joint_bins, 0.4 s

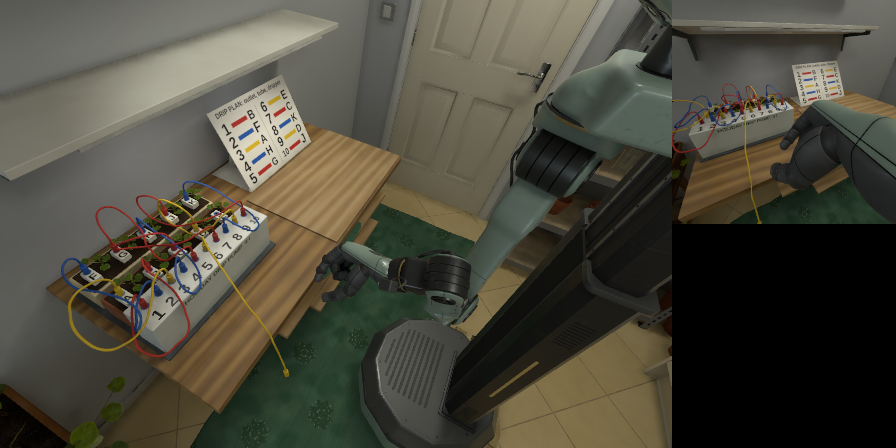R joints -70 11 141 -60 -112 78, 397 317 1021, 48 41 -78, 75 -66 11, 14, tips 20 33 148, 21 80 150, 8 52 90, -13 49 79. Torso joints 569. Base. Camera 241 674 1613, 27 -64 -72, -88 -46 9

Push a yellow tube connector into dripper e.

111 102 103 142 127 200 31 128 128 128 128 128 128 128 128 128 128 128 128 128 128 128 128
